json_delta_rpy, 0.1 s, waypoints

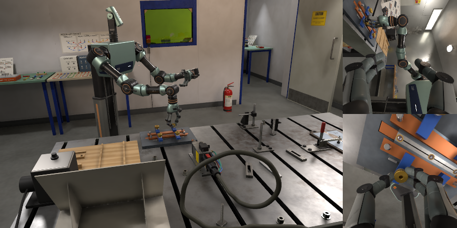R 642 -191 68, 0 0 -100, -36 -93 0, 20, tips 0 -18 145, 12 18 146, -12 19 146. L 546 144 295, -6 -100 -4, -7 -3 100, 64, tips 0 41 146, 12 -40 147, -12 -40 147. Base. Camera 1370 -1574 707, -44 83 -34, 89 46 -4

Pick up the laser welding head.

{"right": {"position": {"x": -1.0, "y": 0.0, "z": 0.3}, "rotation": {"roll": 0.0, "pitch": 0.0, "yaw": 0.3}, "grip": 0.04, "thumb": {"thumb_x": 0.0, "thumb_y": 19.6, "thumb_z": -8.6}, "index": {"index_x": 0.0, "index_y": -12.8, "index_z": -4.8}, "middle": {"middle_x": 0.0, "middle_y": -17.6, "middle_z": -6.9}}, "left": {"position": {"x": 0.1, "y": -0.1, "z": -0.2}, "rotation": {"roll": 0.5, "pitch": 0.0, "yaw": 0.2}, "thumb": {"thumb_x": 0.0, "thumb_y": -2.0, "thumb_z": 0.0}, "index": {"index_x": 0.0, "index_y": 1.9, "index_z": 0.0}, "middle": {"middle_x": 0.0, "middle_y": 1.9, "middle_z": 0.0}}, "base": {"forward": -0.1, "left": 0.1, "turn_left": 0.0}}
